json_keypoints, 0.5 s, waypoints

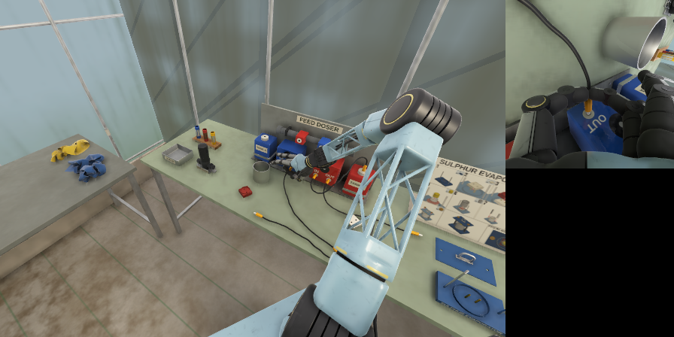R 759 -354 911, 61 24 -76, 63 42 65, 0, tips 0 -13 158, 30 92 177, 0 6 161, -30 104 173. Base. Head -23 41. Camera 18 170 1704, 70 -30 -65, -39 -92 0
{"arm": {"points": [686.7, -383.3, 1002.0, 753.2, -358.4, 904.7, 765.8, -349.9, 917.6], "thumb": [0.0, -12.9, 157.9], "index": [30.3, 92.1, 177.0], "middle": [0.0, 5.9, 160.9], "ring": [-30.3, 103.7, 173.0]}, "base": [0.0, 0.0, 0.000], "head": [-0.403, 0.713]}

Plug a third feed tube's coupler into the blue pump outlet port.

{"arm": {"points": [693.4, -387.7, 999.4, 759.9, -362.9, 902.2, 772.7, -354.4, 915.1], "thumb": [0.0, -1.6, 151.5], "index": [30.3, 94.0, 176.6], "middle": [0.0, -13.1, 147.9], "ring": [-30.3, 107.7, 170.0]}}
